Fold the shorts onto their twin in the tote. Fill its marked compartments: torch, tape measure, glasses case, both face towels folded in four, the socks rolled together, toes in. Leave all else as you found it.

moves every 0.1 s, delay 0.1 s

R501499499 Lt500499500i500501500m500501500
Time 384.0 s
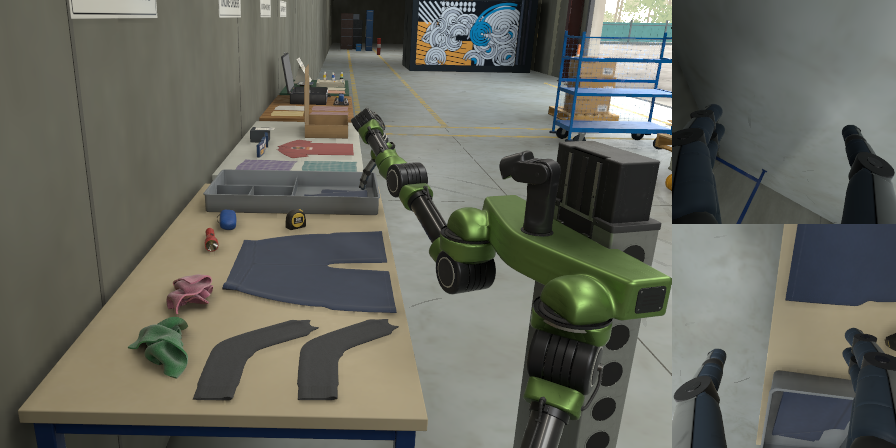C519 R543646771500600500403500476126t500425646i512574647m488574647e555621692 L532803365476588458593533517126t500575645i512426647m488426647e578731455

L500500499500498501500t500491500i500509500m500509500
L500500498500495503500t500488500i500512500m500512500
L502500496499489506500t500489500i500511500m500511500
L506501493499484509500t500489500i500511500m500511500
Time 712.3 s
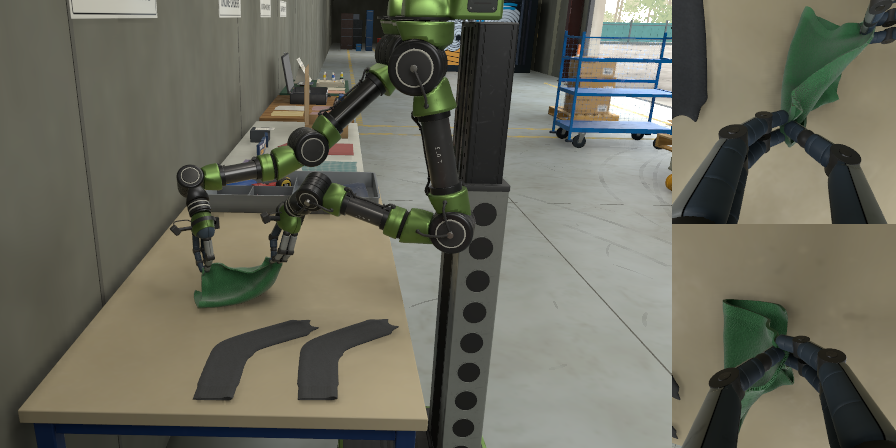C519 R412668631503600495448506585000t500492644i512500646m488505647e481593677 L462657621469595501451484585000t500509644i512497647m488496646e570621583

hold
R501496503500503500500 L500497500499501501500
R500494505499505500500 L498495500499502501500
R498490509499509501500 L497492500498504501500
R497487511499512501500 L495489500497505501500
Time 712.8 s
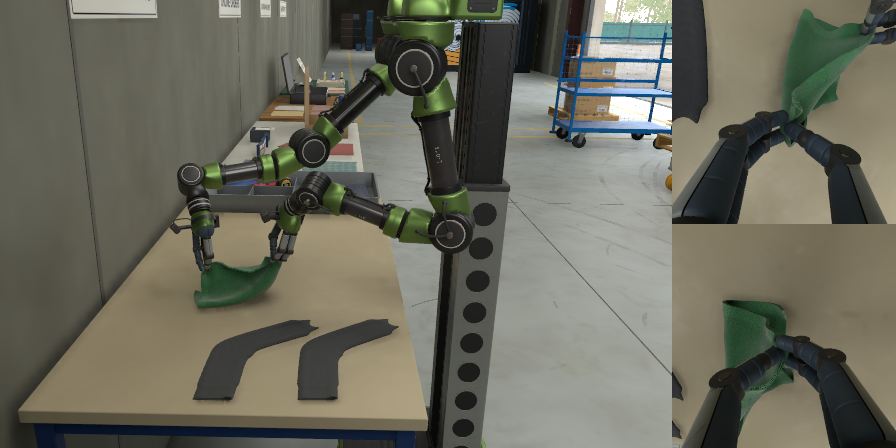C519 R412667632503600495451506587000t500492644i512500646m488505647e482594678 L461656621469595500452484586000t500509644i512497647m488496646e570621583

R496482515498516501500 L494486500495507501500
R496479517498519500500 L492483500494509502500
R495477519497521500500 L491482500493510502500
R495477519498522500500 L490482500493510502500
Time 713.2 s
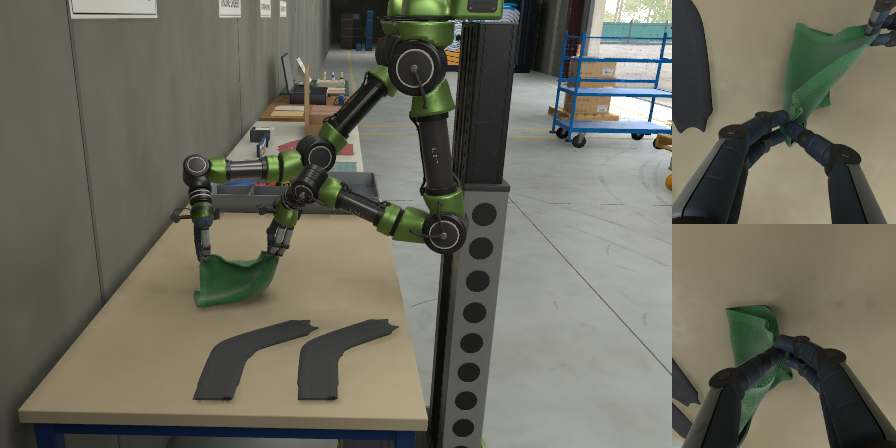C519 R411661637501600492467508594000t500492644i512500646m488505647e486600682 L459652621467594498459488591000t500509644i512496647m488496646e566622584

R495477520498523501500 L489482500493510502500
R496476520498523501500 L489481500493510502500
R496476519497522501500 L489481500494510502500
R496475519497522501500 L489481501494510501500
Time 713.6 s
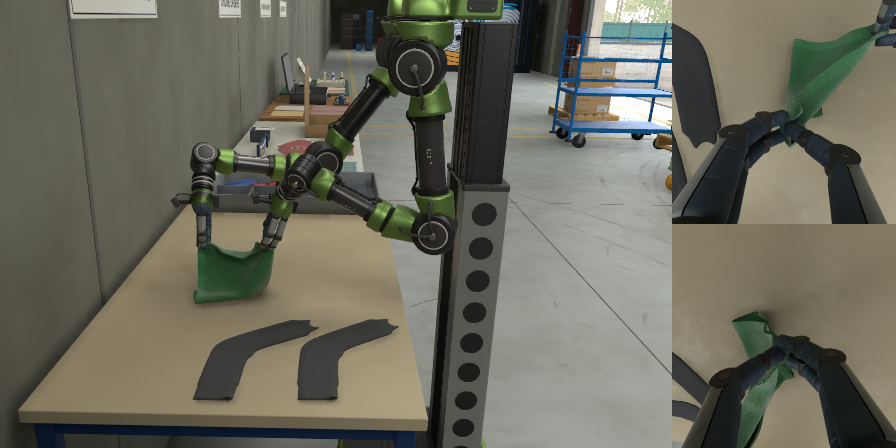C519 R409654643498599490492510599000t500493644i512500646m488505647e492605686 L455646621464593495470494595000t500509644i512496647m488497646e560623586

R497476519497522500500 L489481501494510501500
R497476518498522501500 L488481501493510502500
R498476518498522500500 L488482500493510502500
R498476517498522501500 L488482500493510502500
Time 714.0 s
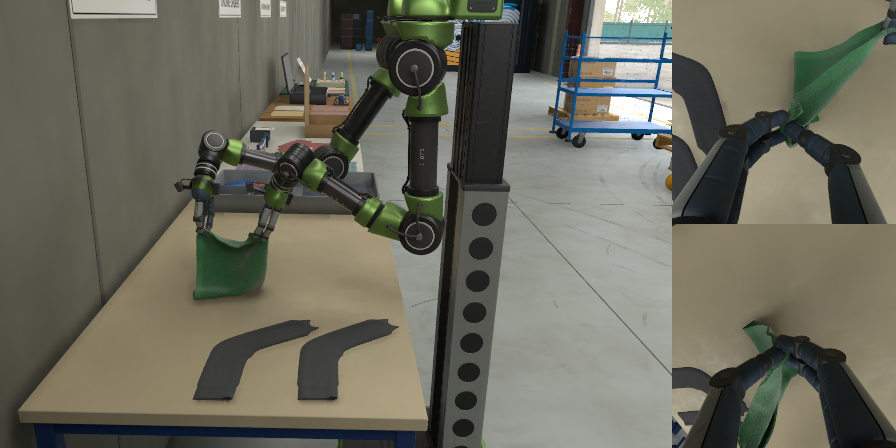C519 R408646649495599488517513598000t500493644i512500646m488505647e497609690 L451640621461592492481500598000t500509644i512496647m488497646e553624588

R498476517498523501500 L488482500493510502500
R498476517498523501500 L488482501494510502500
R499476517497522500500m500477486 L487482501494510502500
R499476517497522500500 L487482502494510502500
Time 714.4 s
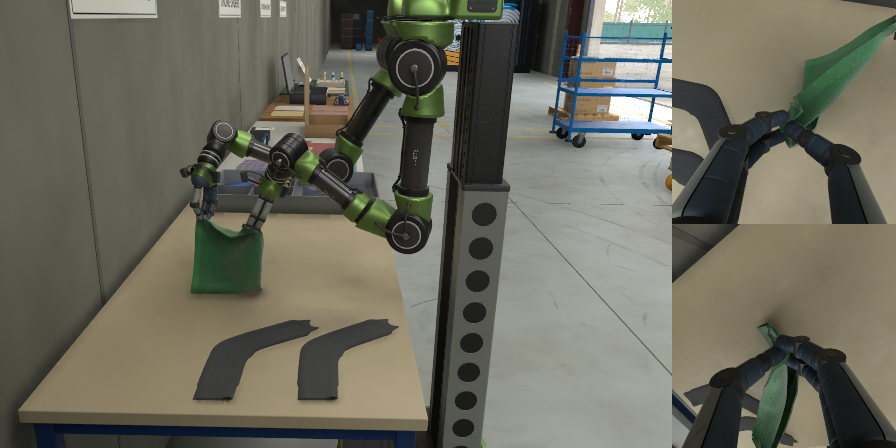C519 R407639655491599487541515590000t500493644i512500646m488505647e500612692 L446634621458590490493507599000t500509644i512496647m488497646e545624590

R499476517498522501500 L487482502493509501500
R499476517498522501500 L486482502493510501500
R499475517498522501500 L486481502493510502500
R499475516498522501500 L486482502494510502500
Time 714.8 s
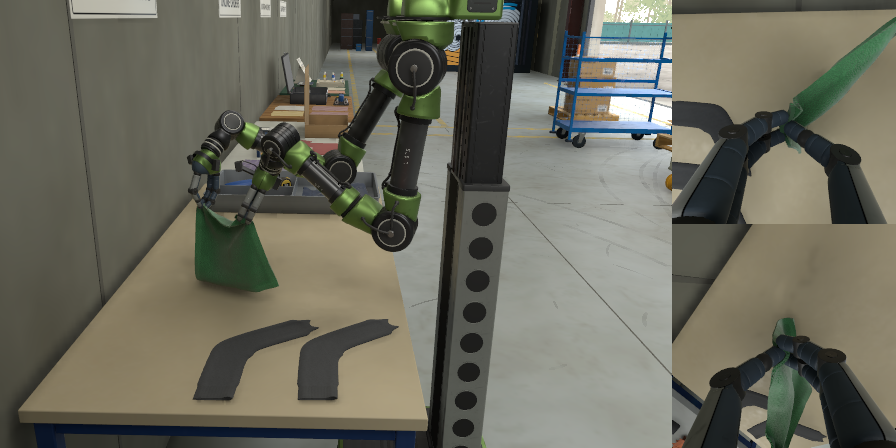C519 R407631660487598487562518577000t500493644i512500646m488505647e503613693 L442629622455589488503515599000t500509644i512496647m488497646e537624592

R500478514498520500500 L487484502494509502500
R500481512498517500500 L489486502495507501500
R501485510499514500500 L491489501496506501500
R501488507499510501500 L494491501497504501500
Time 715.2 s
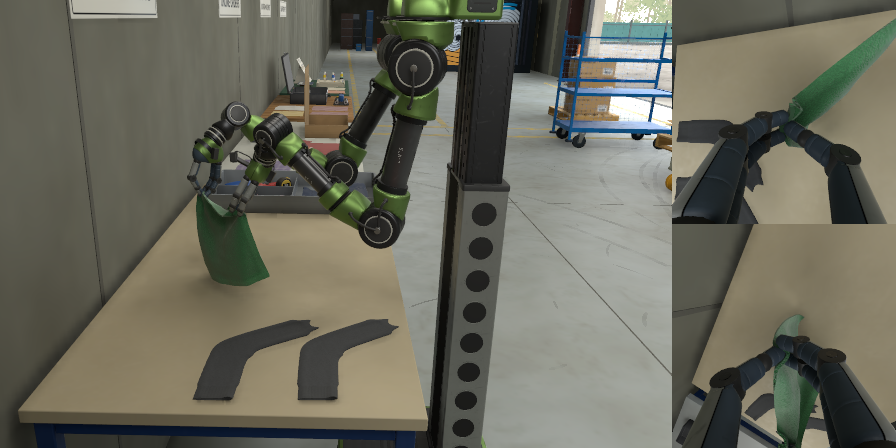C519 R406624665484598488577520561000t500493644i512500646m488505647e504614694 L437624623452587487513521597000t500509644i512496647m488497646e529623594

R501493504500506500500
R501496502500503500500 L499497500
hold
hold
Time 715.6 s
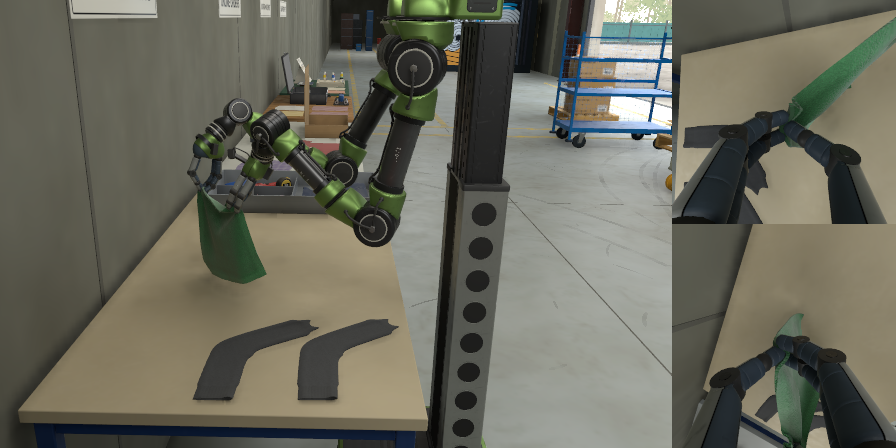C519 R406622666483598489581520555000t500493644i512500646m488505647e504614694 L436622623451586487515523596000t500509644i512496647m488497646e527622595

hold
hold
hold
R502501501 L503502501500501500500
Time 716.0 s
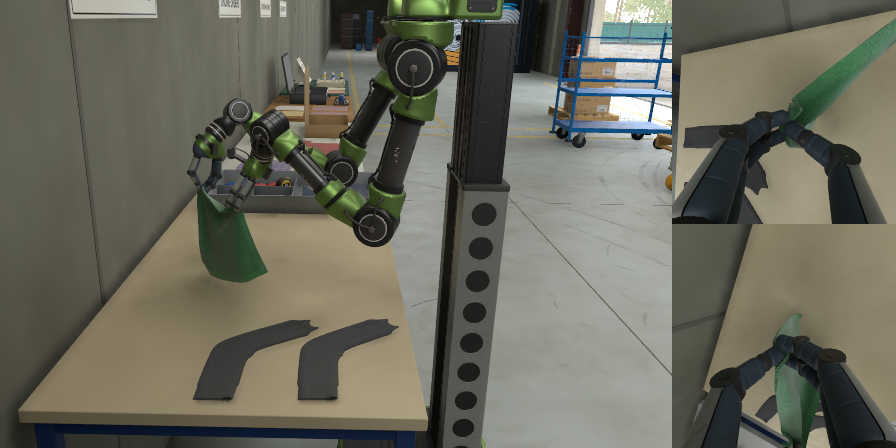C519 R406622666483598489581520555000t500493644i512500646m488505647e504614694 L435622623451586487515523596000t500509644i512496647m488497646e526622595

R503504502 L504504502500501499500
R505508504 L506508503499502499500
R507512505 L508511504499502498500
R509515508 L511516505499502497500
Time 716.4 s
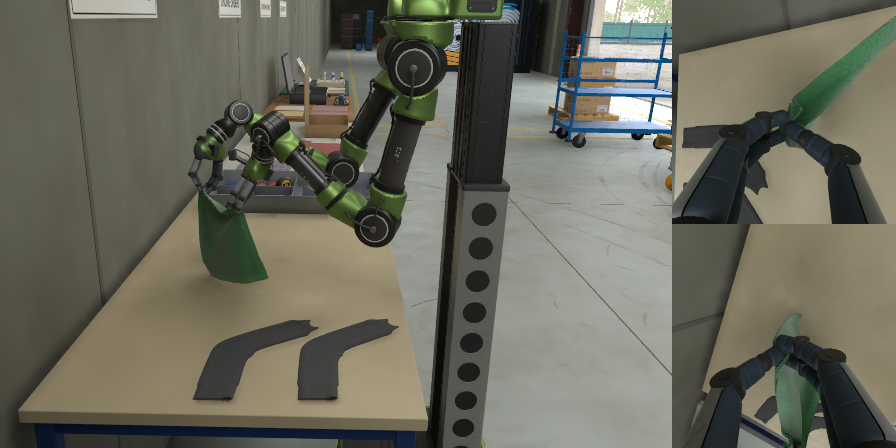C519 R407624667483598489581520555000t500493644i512500646m488505647e505614694 L436624624452587487517523596000t500509644i512496647m488497646e527622595

R512518510 L513519507499502497500
R515521513 L517522510499502497500
R518523514 L520523512498503497500
R521524516 L523524515498503497500
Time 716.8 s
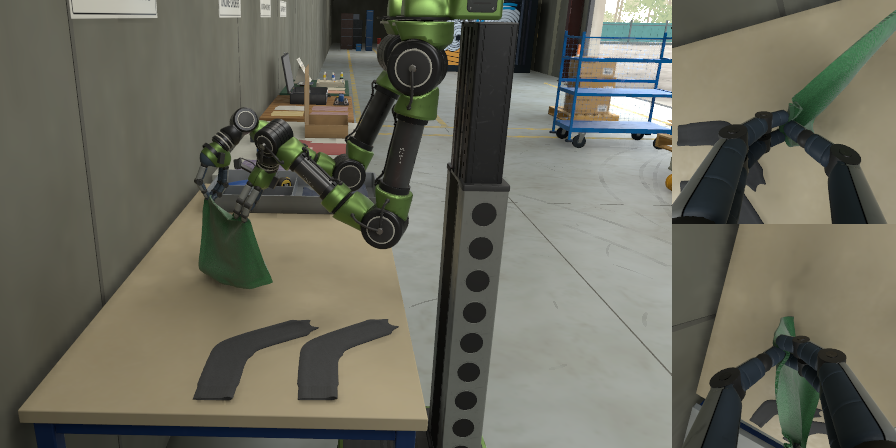C519 R411630670483598489581520555000t500493644i512500646m488505647e510617695 L441630626454588487519524595000t500509644i512496647m488497646e531623594

R523524517 L523523516498503497500
R524523518 L524523517498502497500
R525522518 L524522518499502496500
R525522518 L524522519499502496500
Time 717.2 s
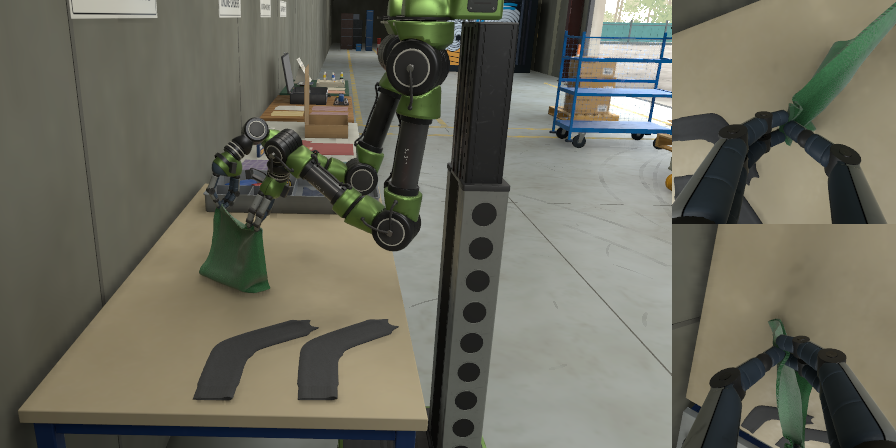C519 R418638675483598489581520555000t500493644i512500646m488505647e520620698 L448638631457589486523526594000t500509644i512496647m488497646e538624593

R525522517 L525522518499502496500
R525522517 L524522518498502497500
R524522517 L524522517499502497500
R524522517 L523522517499502496500
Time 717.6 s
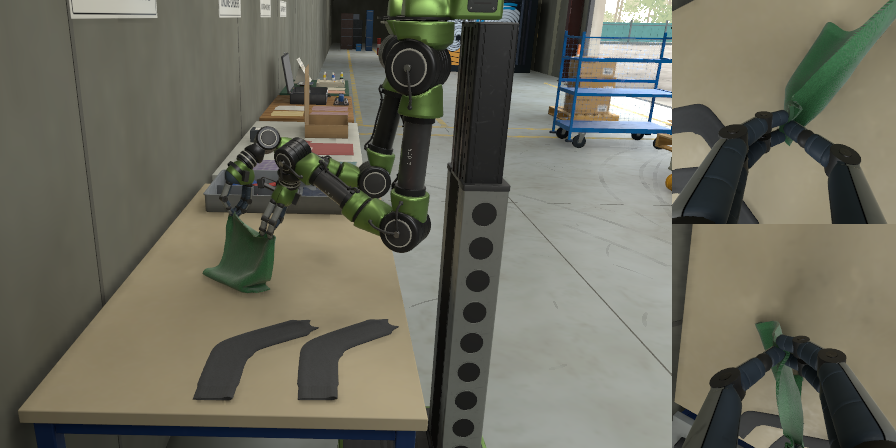C519 R426645681483598488581520555000t500493644i512500646m488505647e530623700 L456645637460590485526527593000t500509644i512496647m488497646e543624591

R523522517500500501500 L523522516500501495500
R522522516 L522522516500501495500
R522522516499500501500 L522522515500501495500
R522522515 L522522515500502495500
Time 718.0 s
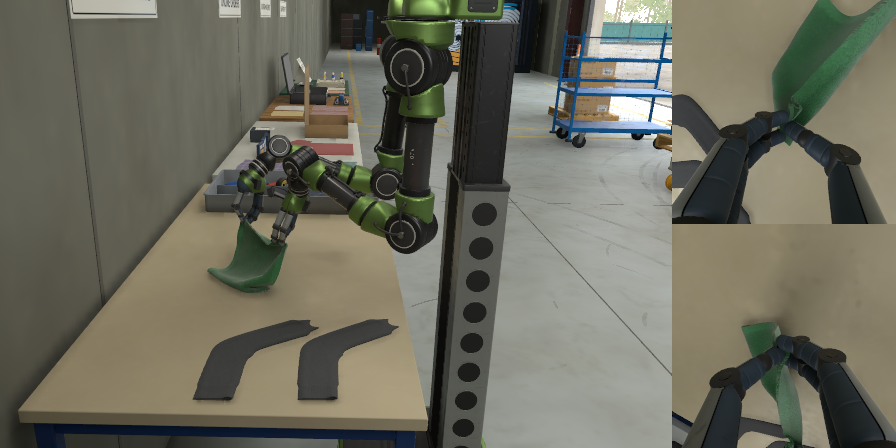C519 R434653686482598488581521555000t500493644i512500646m488505647e540624700 L464653642464592485529526592000t500509644i512496647m488497646e546624589

R522522516499500501500 L522522515500501495500
R522522515 L522521515500501495500
R522522515 L521521515500501495500
R520520514500500501500 L519519514500501496500
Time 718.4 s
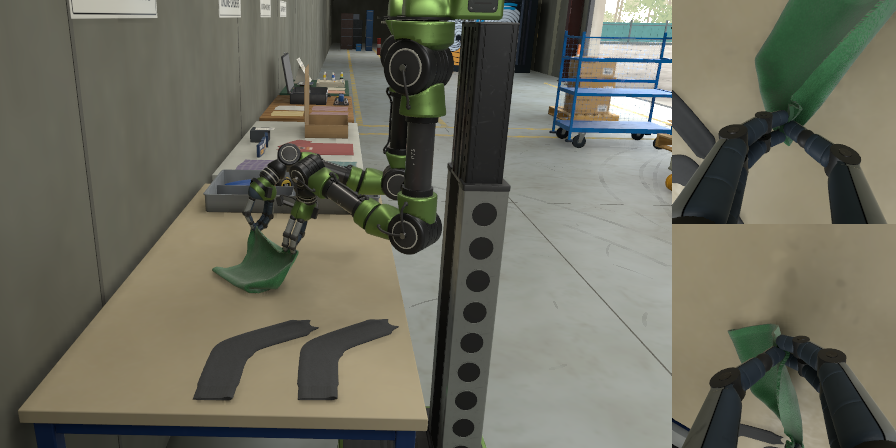C519 R441660691481597487580523555000t500493644i512500646m488505647e549624700 L471660647469594485531525592000t500509644i512496647m488497646e548624588

R517517512 L516517512500501496500
R513513510 L513513509500501497500
R510509507 L510510506
R506505504 L507506503
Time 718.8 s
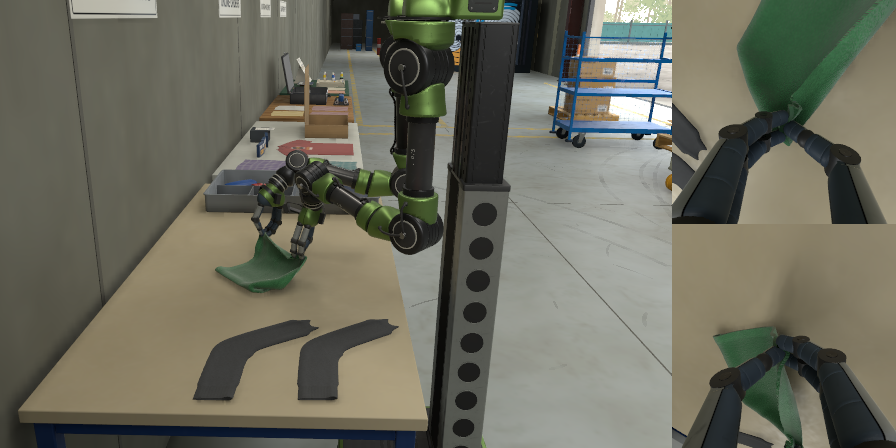C519 R446666694481597487580523555000t500493644i512500646m488505647e556624699 L476666650473595485533524591000t500509644i512496647m488497646e549624587

hold
hold
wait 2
R501496500 L500496499
R500491499 L500491499501499501500
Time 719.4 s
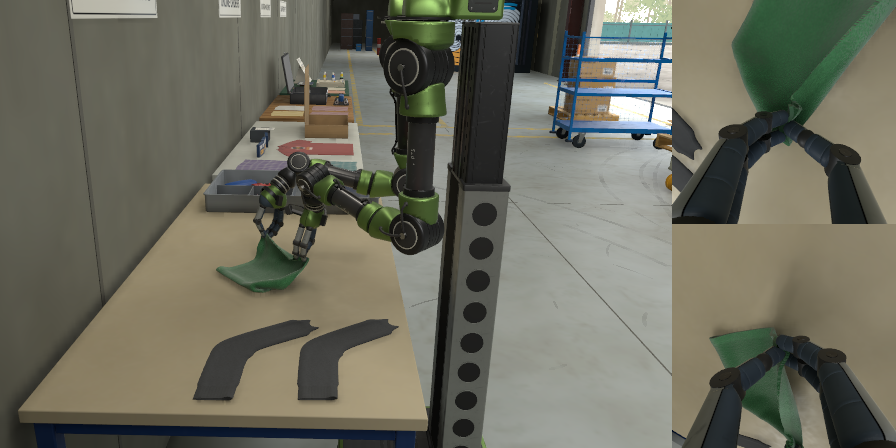C519 R447667695481597487580523555000t500493644i512500646m488505647e557624699 L477667651473595485533524591000t500509644i512496647m488497646e549624586

R499485498 L499485498501498503500
R497479497501501499500 L499479497502497505500
R496473497 L498473496502496507500
R495468496502500498500 L497469496502495508500
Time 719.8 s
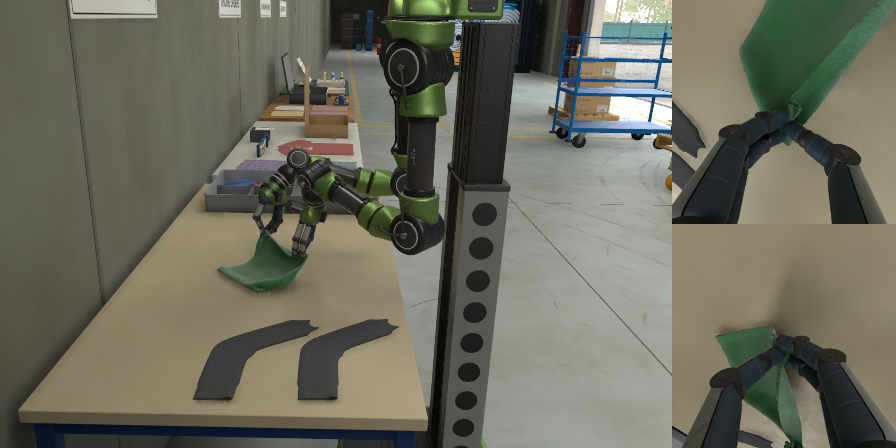C519 R447663695481597487580523555000t500493644i512500646m488505647e556624699 L476663650471595485531524592000t500509644i512497647m488497646e550624586

R495465495502500498500 L496466496502495509500
R495464495502500497500 L496465495502494509500
R495464495 L496464495503495509500
R495464495501500497500 L496464495503495508500
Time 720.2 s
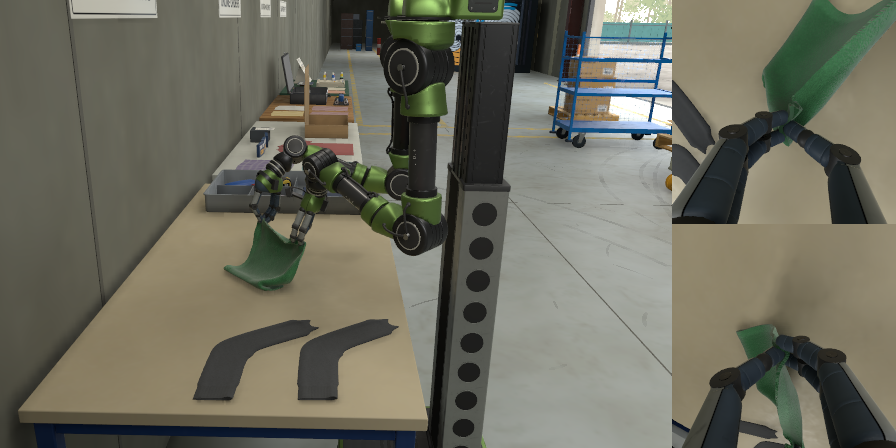C519 R445653693483598489581520555000t500493644i512500646m488505647e551624700 L475653649463592486524523594000t500509644i512497647m488497646e551624585

R495465495502500497500 L496466495502496506500
R495467496502500497500 L496468496502498504500
R496469496502500497500 L496469496
R496469496502500497500 L496469496502500502500
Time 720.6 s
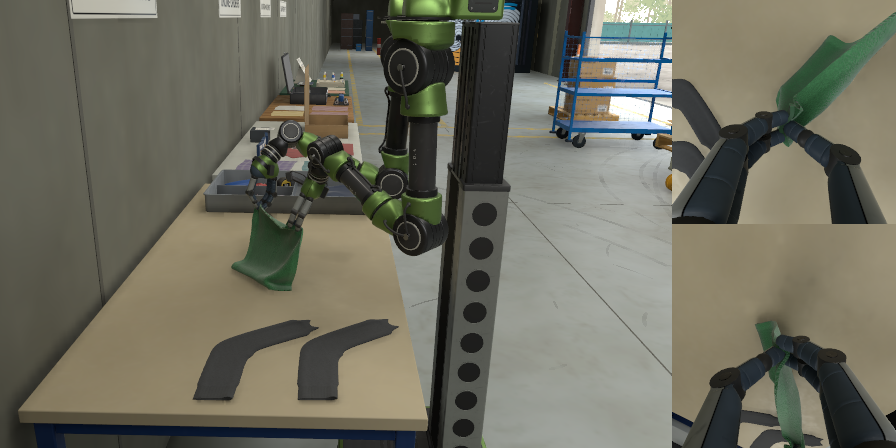C519 R443641692487599491582516556000t500493644i512500646m488505647e543624701 L473641648458590488518522596000t500509644i512497647m488497646e551624585

R496469496502501497500 L497469496
R497469497503501497500 L497470496502501501500
R496470496503500497500 L496470496502501501500
R494472494503500496500 L494472494502501501500
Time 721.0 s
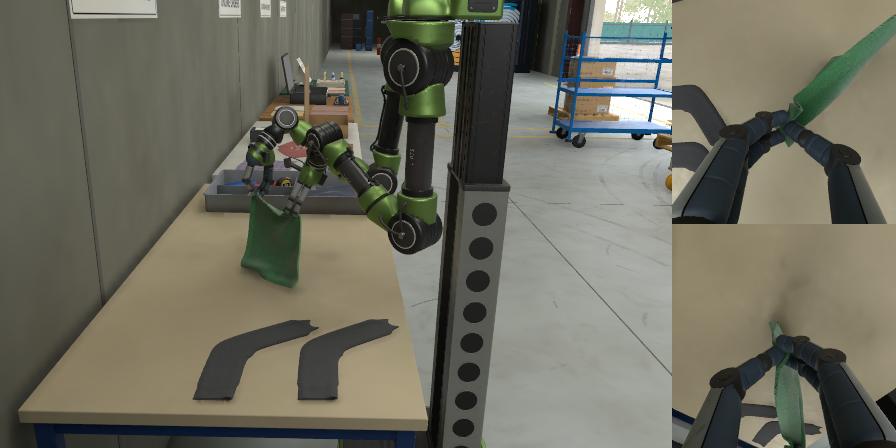C519 R441632691490599493582512556000t500493644i512500646m488505647e535623701 L471632647456589490518520596000t500509644i512497647m488497646e548624588

R490481491503500495500 L490481491503501499500
R486491489503500495500 L487492489503501497500
R485502488503500496500 L485502488503500496500
R485507488503500497500 L485507488502500496500
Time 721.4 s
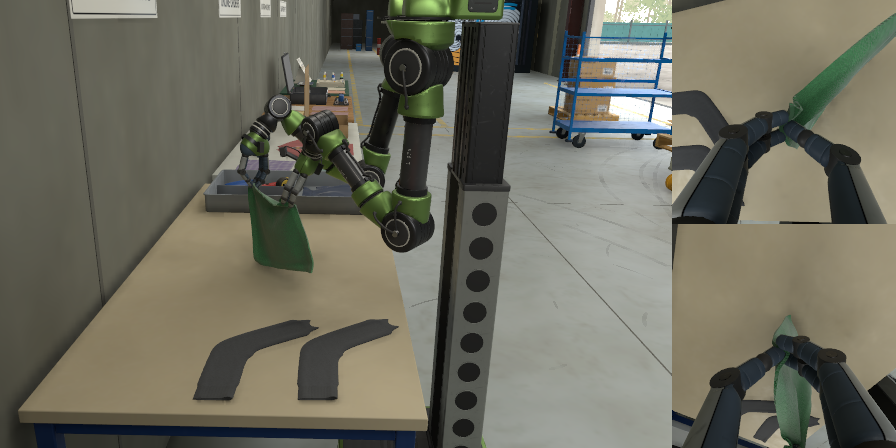C519 R438625689495600497583506556000t500493644i512500646m488505647e525622700 L468625645457590493519517597000t500509644i512497647m488497646e544624591

R486510488502500498500 L486510488502500496500
R486512488502500498500 L486512488502501496500
R485513487502500498500 L485514487502501495500
R483515486502500498500 L483515486502501495500
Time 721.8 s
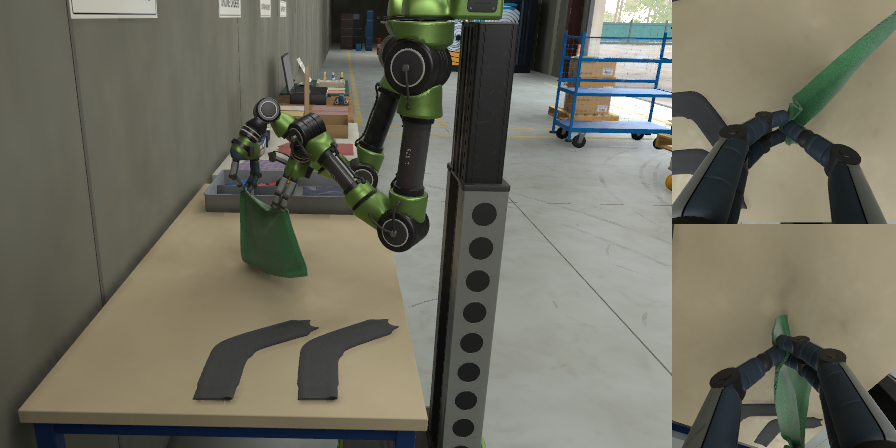C519 R433628685498600499583502556000t500493644i512500646m488505647e520620699 L463628641461592495520513597000t500509644i512497647m488497646e542624592

R481517485502500498500 L481517484503501493500
R479519484501500498500 L479519483503500492500
R479521483501500498500 L478521482503500491500
R478522483501500499500 L478522482503500491500
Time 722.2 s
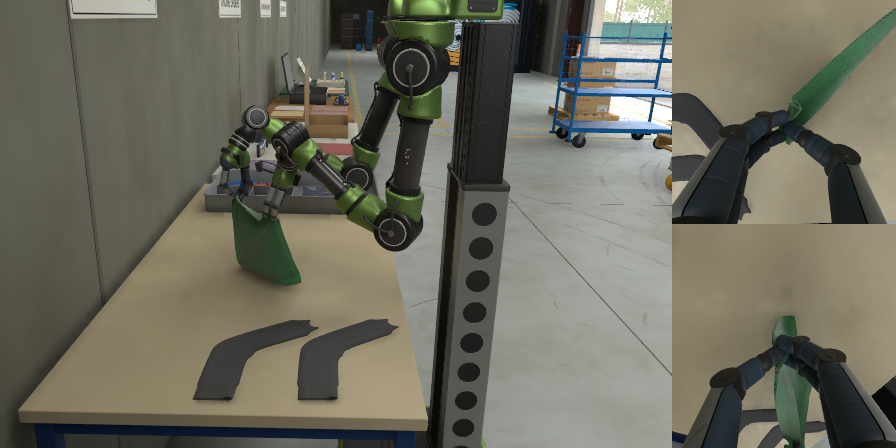C519 R427633681502600501583498556000t500493644i512500646m488505647e516619697 L457633637468595498522509597000t500509644i512497647m488497646e538624593

R479522483502500499500 L478522483503501491500
R479522483502500499500 L478522483503501491500
R479522483502500498500 L478522483503501492500
R479523483 L478522483503501492500
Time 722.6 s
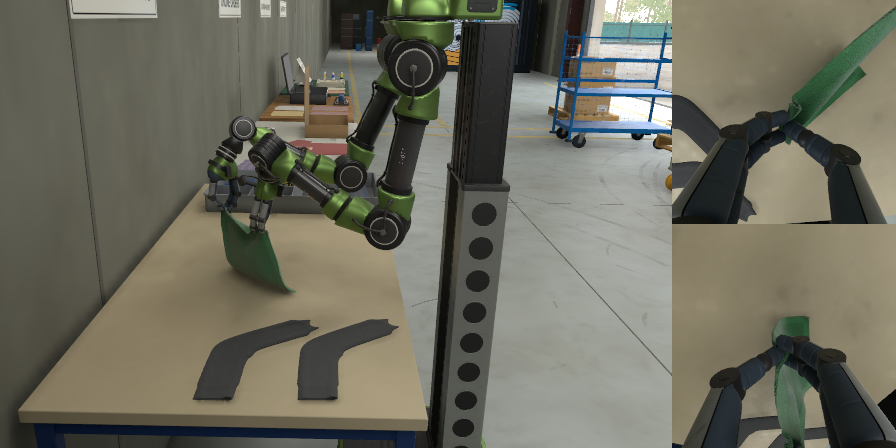C519 R419641676504600503582495556000t500493644i512500646m488505647e511617695 L449641632479598501523504597000t500509644i512497647m488497646e532623594

R479523483501500498500 L479523483503501492500
R479523484501500499500 L479523483503500492500
R480523484501500499500 L479523483502500493500
R479523484502500499500 L479523483502500494500
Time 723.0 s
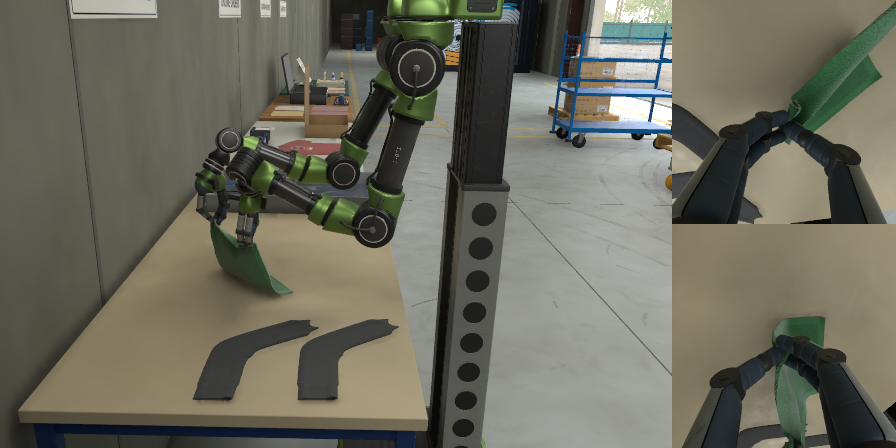C519 R411649671507600504582492556000t500493644i512500646m488505647e505614693 L441649627488599504524498597000t500509644i512497647m488497646e524622593

R480523484502500498500 L479523483501500494500
R479523484 L479523484501500494500
R480523483501500499500 L479523484501500494500
R480523484501500499500 L480523484502500495500
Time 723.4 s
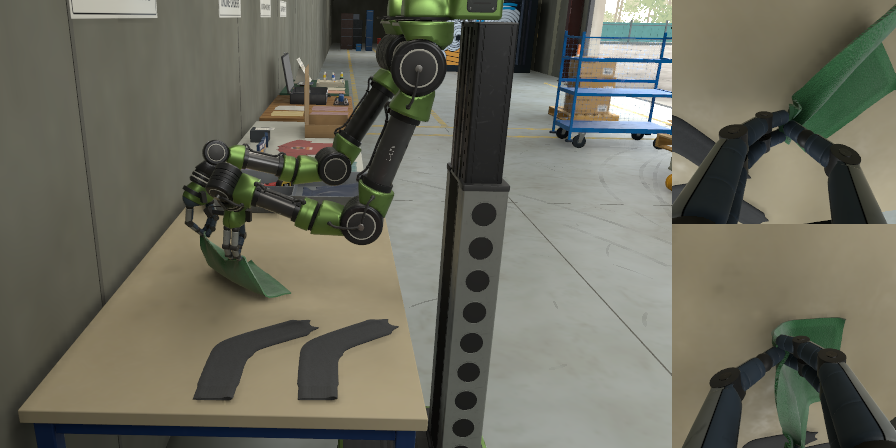C519 R404657666509599506582489556000t500493644i512500646m488505647e498610690 L434657621496600506524495597000t500509644i512497647m488497646e516620593

R482521486501500499500 L482521485502500495500
R485518488501500499500 L485518488501500496500
R489513491501500499500 L488514491501500497500
R492509493 L492510493500500498500
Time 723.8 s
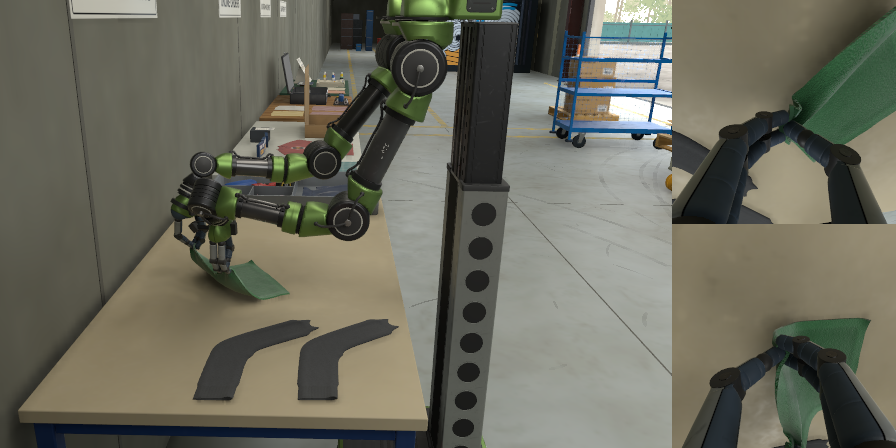C519 R397664661511599507582487556000t500493644i512500646m488505647e490604687 L427664617502600508524492597000t500509644i512497647m488497646e508617592

R496505496 L496506496
hold
R500500500
hold
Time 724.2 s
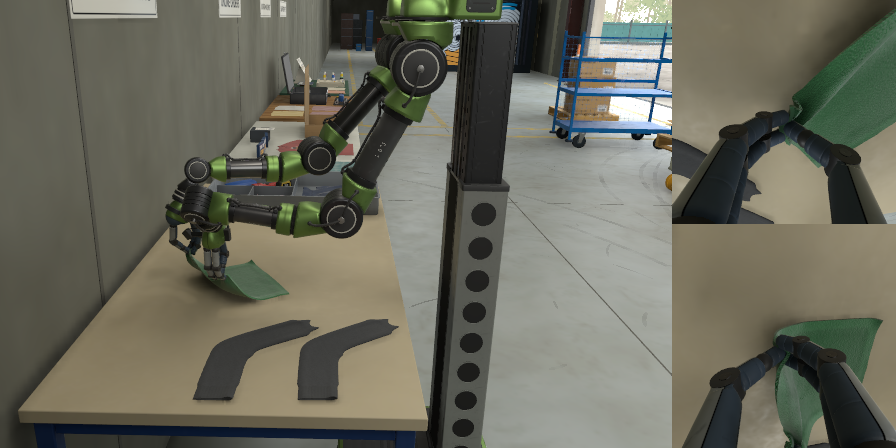C519 R395667659512599508582486556000t500493644i512500646m488505647e487601685 L425667615504600508523491597000t500509644i512497647m488497646e505615591

hold
R501499501
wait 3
L501499501
hold
hold
R504499502500501501500 L504499501500501500500
R508498503499501502500 L508499503499501501500
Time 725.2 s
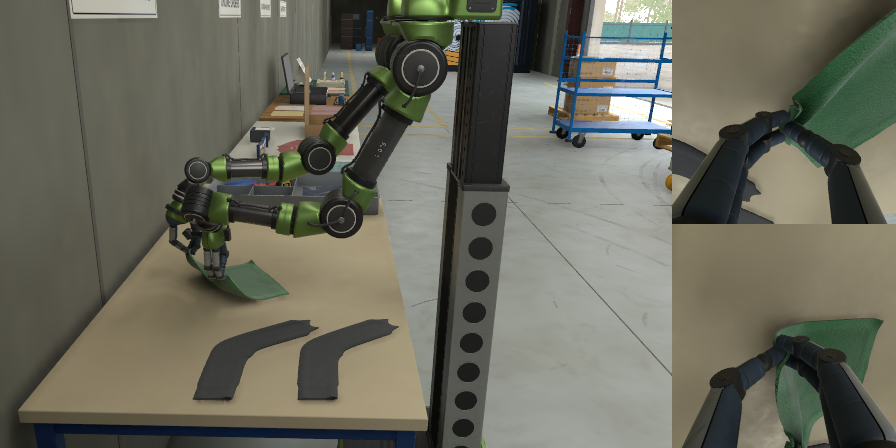C519 R395667659512599508582486556000t500493644i512500646m488505647e487601685 L425667615504600508523491597000t500509644i512497647m488497646e505615591

R514498506497501504500 L513498505498501503500
R519497509496501505500 L517497507496501504500
R524498512495501507500 L523497509495501506500
R528498513494502508500 L526497511494501507500
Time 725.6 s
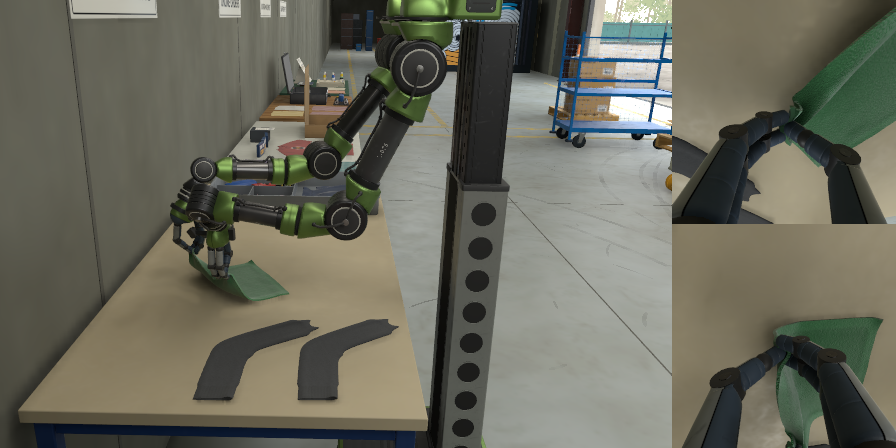C519 R398667660508600506583490555000t500493644i512500646m488505647e493606687 L428667616502600506525494597000t500509644i512497647m488497646e509617592

R531499515493502509500 L528499512493502507500
R532499516493502510500 L528499513493502507500
R531500517494502509500 L527500513493503507500
R529501516494501509500 L526501513494503507500
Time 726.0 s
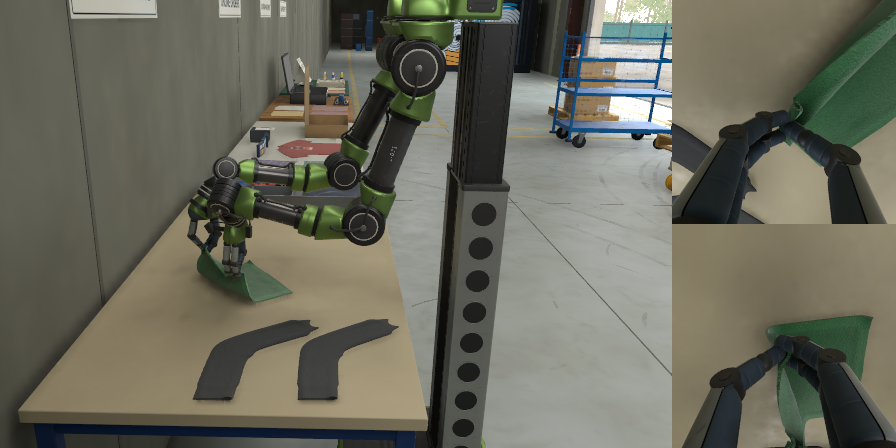C519 R407666664498600499584502554000t500493644i512500646m488505647e508616692 L436666620494600499527503596000t500509644i512497647m488497646e520621593

R528502516495501508500 L524503513494504507500
R527504516495501508500 L523505513494504506500
R526506516495501508500 L522507513494504506500
R526508517495501508500 L521508513494504506500
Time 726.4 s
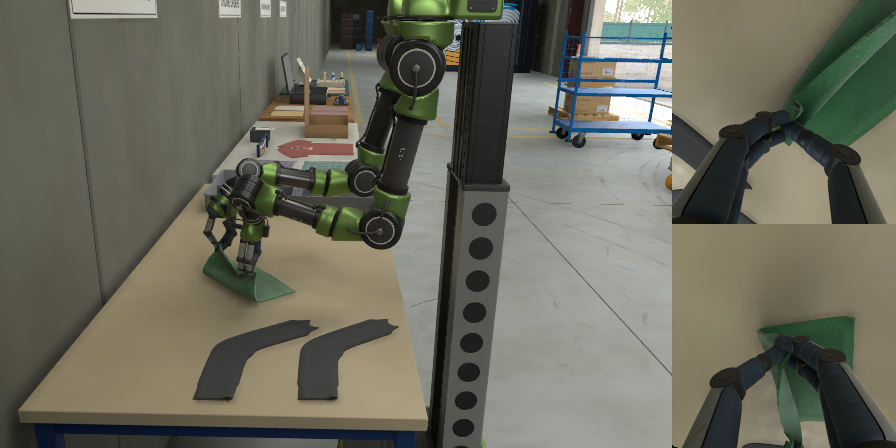C519 R416667669488599493584514552000t500493644i512500646m488505647e523621696 L444667623485599493530511595000t500509644i512497647m488497646e531623593

R524509516495501508500 L521508512495504506500
R523509515495501508500 L520508512495504506500
R521508513496500508500 L519508510495504506500
R519508512496500508500 L517508509495504506500
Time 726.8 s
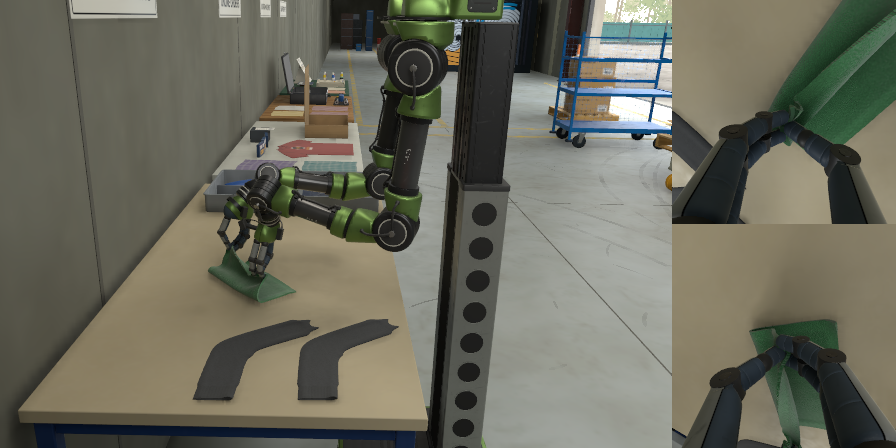C519 R424670674479597488583525551000t500493644i512500646m488504647e537624699 L450670627478597488533519593000t500509644i512497647m488497646e539624592

R518508511497500507500 L516509509496503506500
R517509511496500507500 L515510509496503507500
R516511510497500507500 L514511508495503507500
R515513509496500507500 L514512507495503507500
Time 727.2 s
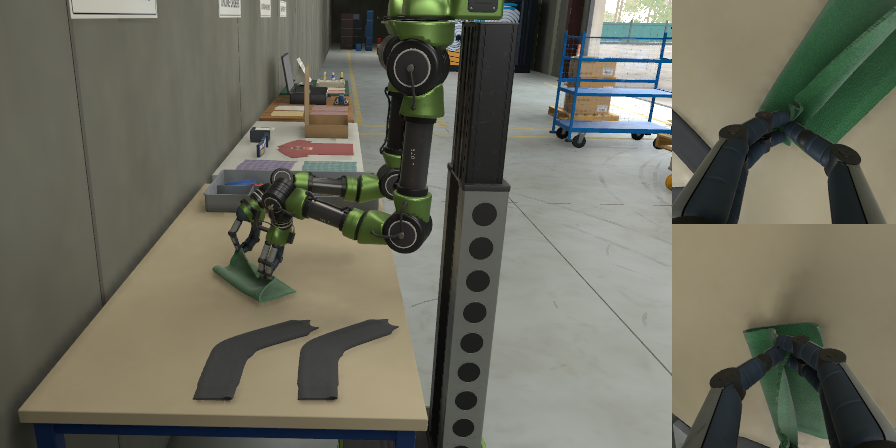C519 R430672677470594484580533549000t500493644i512500646m488504647e547624700 L455673630470594484534526590000t500509644i512497647m488497646e545624590

R512513507497500506500 L512512506
R509512506 L510512504498501504500
R507512504499500503500 L507512503
R505511503499500502500 L506512502499501502500
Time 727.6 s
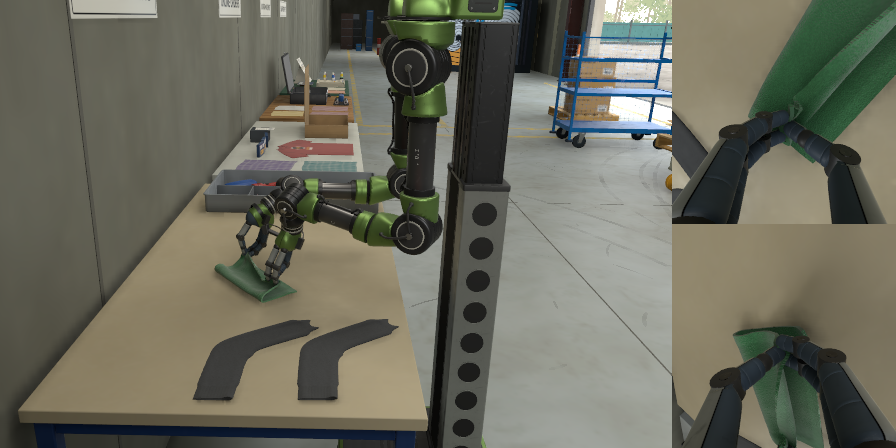C519 R434677680464591481578541548000t500493644i512500646m488504647e554624700 L459677632464591481535532588000t500509644i512497647m488497646e550624588

R505511502499500502500 L505511502499500501500
R504509502 L504509501499500501500
R503507501 L503507501499500501500
R502505501500500501500 L502505501
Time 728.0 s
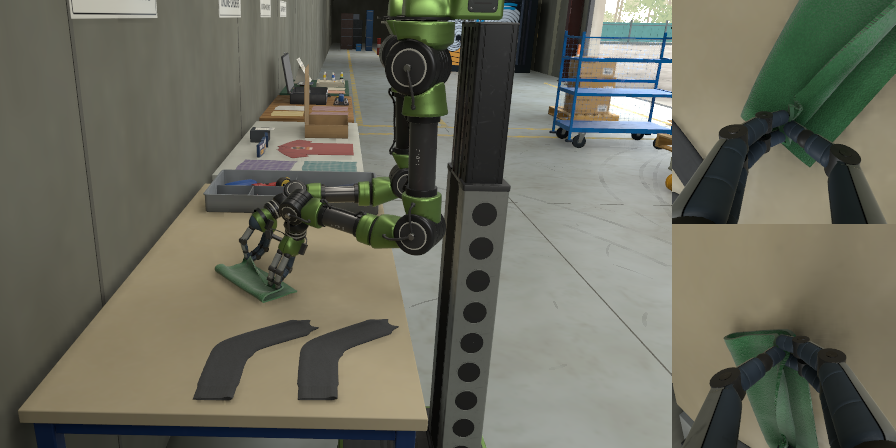C519 R436680680462590480577543548000t500493644i512500646m488504647e556624700 L461680633462590480534533588000t500509644i512497647m488497646e551624587

L502504500
hold
hold
hold
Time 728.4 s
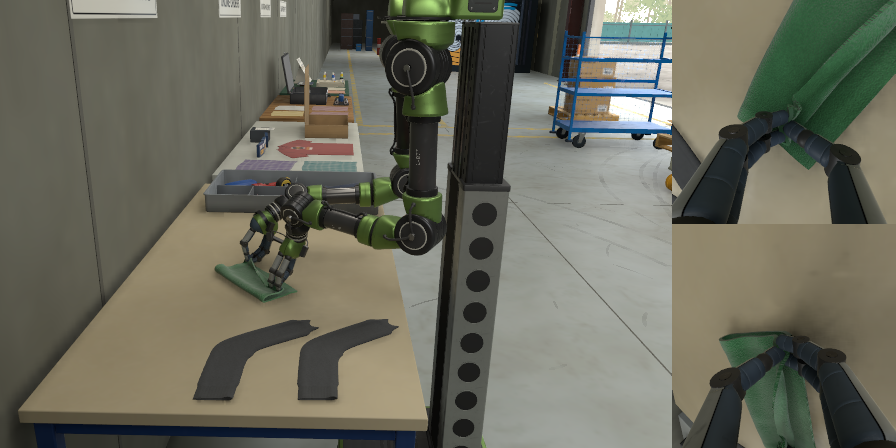C519 R436682681461590480576543548000t500493644i512500646m488504647e556624700 L461682633461590480534534587000t500509644i512497647m488497646e552624586

L501499500499502500500
L502499500498505500500
R500498500 L502498500497509500500
R500497500 L502497500495512500500
R500495499 L502496500494516500500
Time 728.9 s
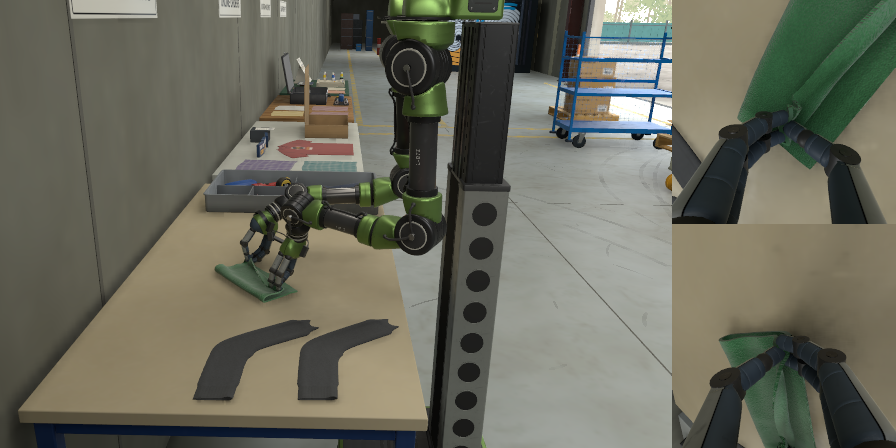C519 R436682681461590480576543548000t500493644i512500646m488504647e556624700 L461682633461590480538535585000t500509644i512497647m488497646e551624586

R500495499 L503495500493518500500
R500495499 L503495500492520499500
R500496500 L503495500492521499500
R500496500 L503496500491522499500
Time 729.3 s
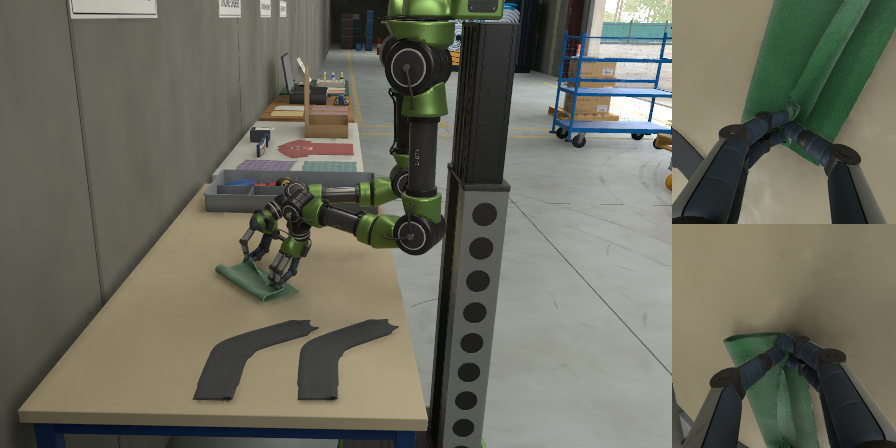C519 R436680680461590480576543548000t500493644i512500646m488504647e556624700 L462680633457588482553541574000t500509644i512497647m488497646e551624587

R500496499 L504497500491522499500
L504497500491522499500
R500497499 L504497500492521499500
L504497500492521499500
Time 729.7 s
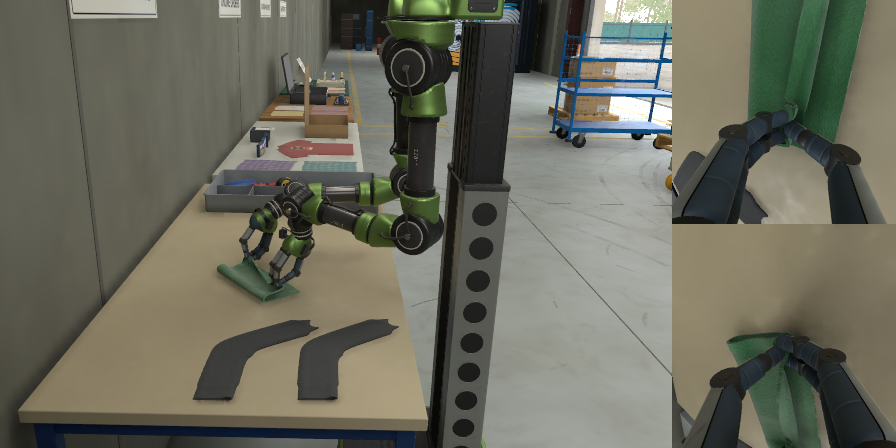C519 R436680680462590480576543548000t500493644i512500646m488504647e556624700 L462679633453587485570547554000t500509644i512497647m488497646e550624587

R499497500 L504498500492521500500
L503499500491522500500
L504499500492522500500
L504499499493522499500
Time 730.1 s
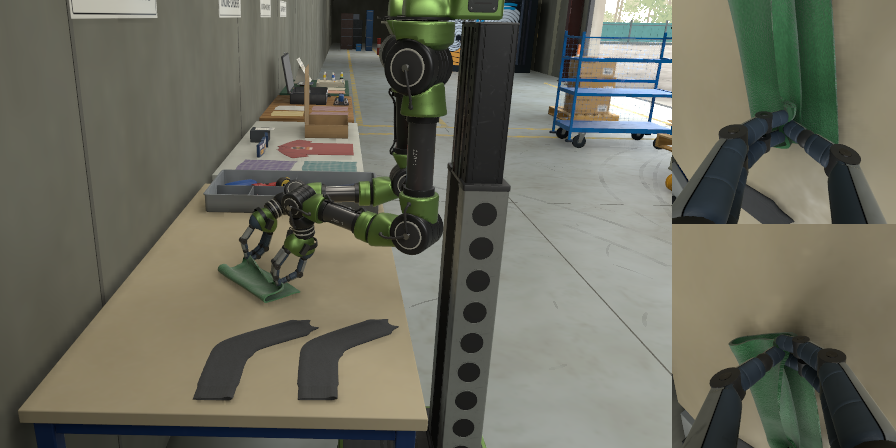C519 R436679680462590480576543548000t500493644i512500646m488504647e556624700 L463679634449585489580551532000t500508644i512497647m488497646e549624587

R500499500 L504500499495522500500
L504500498497522500500
R499500500 L504501498498523501500
R499500500 L504501498499523501500
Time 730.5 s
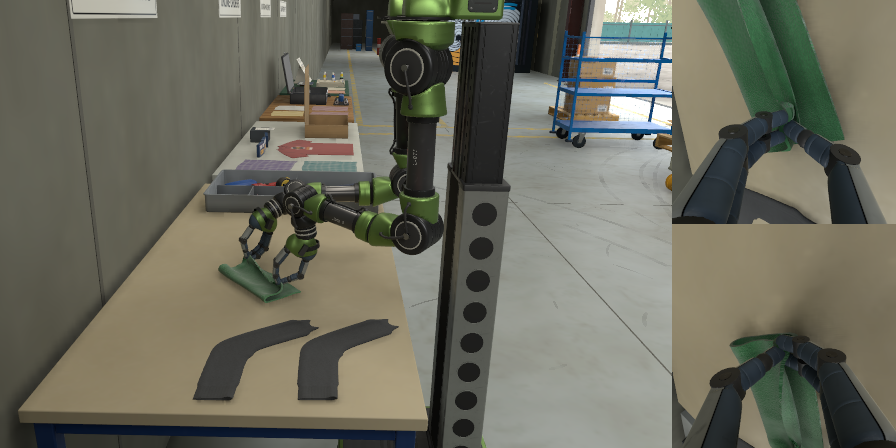C519 R436679680462590480576543548000t500493644i512500646m488504647e556624700 L463678634447585497584553508000t500508644i512497647m488497646e550624587

R499500500 L504502498499523501500
R499501500 L504503498500523501500
R500501500 L504503498500523501500
R500502500 L504503498500523501500
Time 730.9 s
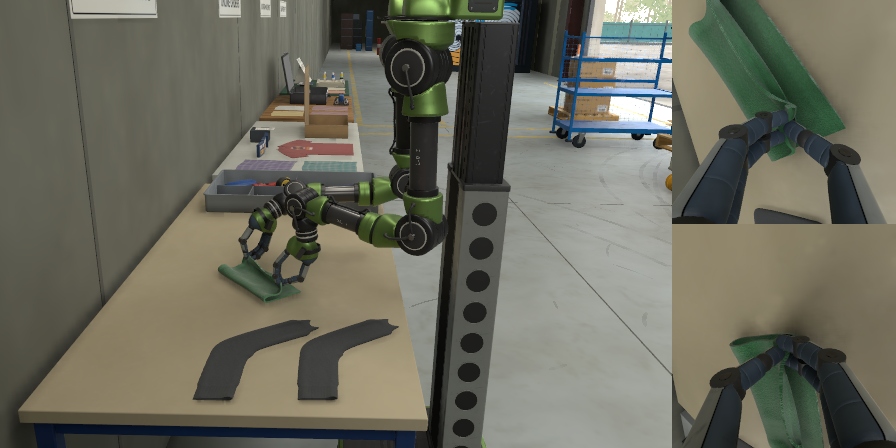C519 R435679679462590480576543548000t500493644i512500646m488504647e556624700 L464679634447584510583554485000t500508644i512497647m488497646e552624586

R500502500 L503503498500523501500
R500503500 L503504499500523501500
R500503500 L503504499500523501500
R500504500 L503504499500521501500
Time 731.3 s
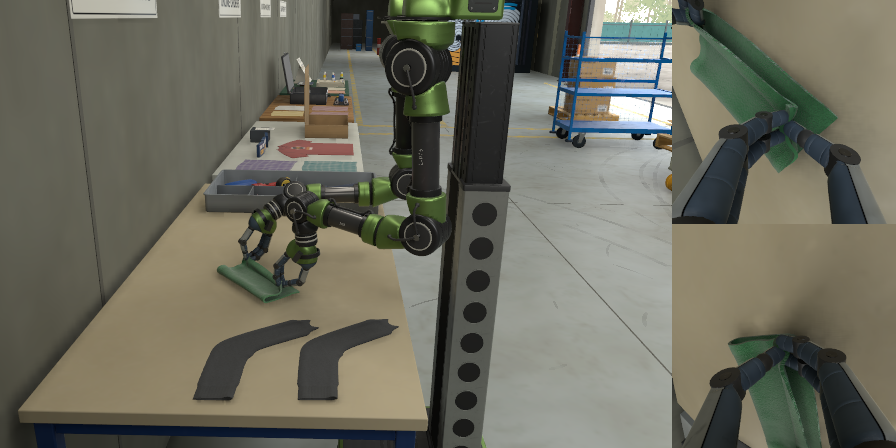C519 R435680679462590480576543548000t500493644i512500646m488504647e555624700 L465680634451584524576555465000t500508644i512497647m488496646e554624585

R500503500 L503504499500518501500
R500502499 L503503499500514501500
R500501500 L502503499499510500500
L502501499499506500500
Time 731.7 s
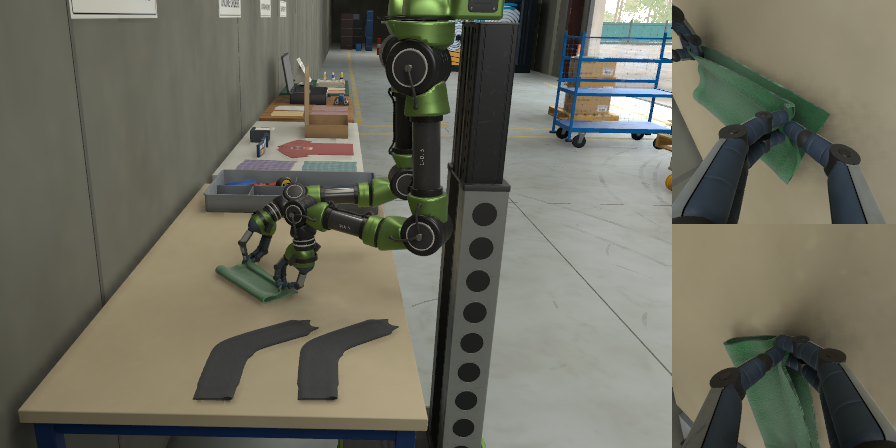C519 R435682679462590480576543548000t500493644i512500646m488504647e555624700 L465681635456583534566556450000t500508644i512497647m488496646e555624585

hold
L502500499500501500500
hold
hold
